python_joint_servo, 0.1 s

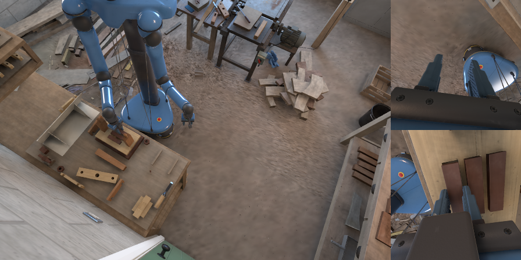R joints -30 21 82 3 -96 -44, 521 47 916, 8 11 -99, 96 -28 5, 25. L joints 50 3 98 0 -101 144, 320 501 866, 1 0 -100, 24 -97 0, 45. Torso joints 762. Base. Camera 1036 647 2443, -39 -4 -92, -23 97 5
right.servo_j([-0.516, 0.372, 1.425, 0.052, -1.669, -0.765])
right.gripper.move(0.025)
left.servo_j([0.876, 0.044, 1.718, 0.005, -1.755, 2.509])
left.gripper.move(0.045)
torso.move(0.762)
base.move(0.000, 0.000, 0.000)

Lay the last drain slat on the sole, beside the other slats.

right.servo_j([-0.558, 0.340, 1.472, -0.041, -1.633, -0.753])
right.gripper.move(0.000)
